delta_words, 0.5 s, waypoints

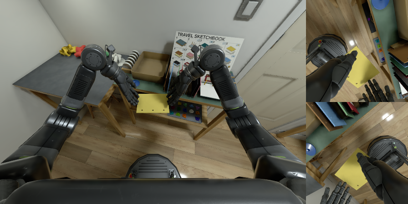R 33 344 326, -96 29 1, 29 96 0, 29, tips 55 104 74, 27 141 101, 4 154 101, -17 145 97, -40 122 85. L -34 344 326, 96 29 -1, 29 -96 0, 29, tips 56 -104 74, 26 -141 100, 4 -154 101, -18 -145 97, -40 -123 85. Base. Head 0 52. Camera 1353, 0 82 58, 100 0 0

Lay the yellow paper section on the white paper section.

R left 5 up 68 away 7 tipleft 2 close 15t500500500i500503496m500481517r499500500 L right 6 up 68 away 7 tipright 2 close 14t500500500i501497496m500517516r500500500
